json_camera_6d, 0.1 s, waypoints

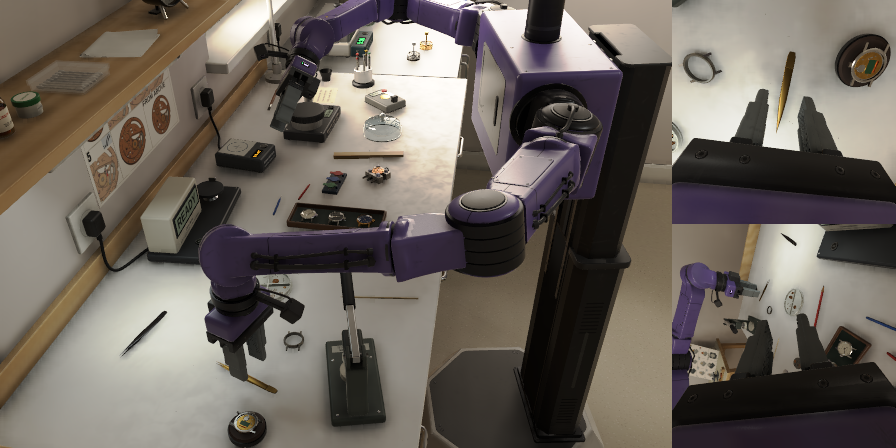R -108 -205 1249, -28 89 -36, -36 25 90, 30. L -135 210 970, 4 81 58, -52 52 -68, 36. Base. Camera 1674, -4 -81 -58
{"right": {"position": [-0.108, -0.205, 1.249], "rotation": [-0.889, -0.381, -0.255, -0.364, 0.247, 0.898], "gripper": 0.030}, "left": {"position": [-0.135, 0.210, 0.970], "rotation": [0.855, 0.274, -0.440, -0.517, 0.516, -0.683], "gripper": 0.036}, "base": [0.000, 0.000, 0.000]}

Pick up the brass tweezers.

{"right": {"position": [-0.108, -0.205, 1.248], "rotation": [-0.890, -0.379, -0.254, -0.362, 0.248, 0.899], "gripper": 0.030}, "left": {"position": [-0.134, 0.213, 0.972], "rotation": [0.856, 0.274, -0.439, -0.516, 0.519, -0.682], "gripper": 0.036}, "base": [0.000, 0.000, 0.001]}
